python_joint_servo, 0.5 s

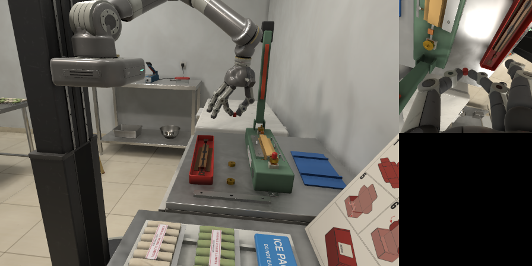R joints -66 61 -66 114 51 78 100, 513 163 148, -7 13 -99, -94 -34 2, 10, tips 0 -18 176, 30 95 176, 0 15 178, -30 95 176. Torso joints 944. Base. Camera 471 -794 366, -9 94 -32, 99 11 3
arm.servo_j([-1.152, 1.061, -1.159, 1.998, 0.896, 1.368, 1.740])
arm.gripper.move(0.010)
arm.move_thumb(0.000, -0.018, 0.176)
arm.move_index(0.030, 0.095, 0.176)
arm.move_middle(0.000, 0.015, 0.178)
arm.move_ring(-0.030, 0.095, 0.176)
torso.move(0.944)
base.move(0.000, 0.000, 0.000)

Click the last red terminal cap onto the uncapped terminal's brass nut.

arm.servo_j([-0.931, 1.195, -1.109, 1.655, 0.854, 1.460, 1.797])
arm.gripper.move(0.000)
arm.move_thumb(0.000, -0.012, 0.174)
arm.move_middle(0.000, 0.007, 0.175)
